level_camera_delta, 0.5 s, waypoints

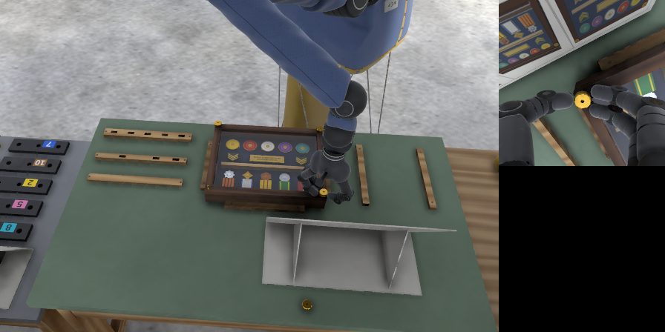R 226 1032 732, 0 100 1, -83 0 56, 24, tips 0 -24 158, 15 22 160, -15 23 161. Base. Camera 1094, 1 78 63, 100 -1 0

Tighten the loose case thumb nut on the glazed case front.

R501500500500393499500t500499500i500500500m500500500 B500500500
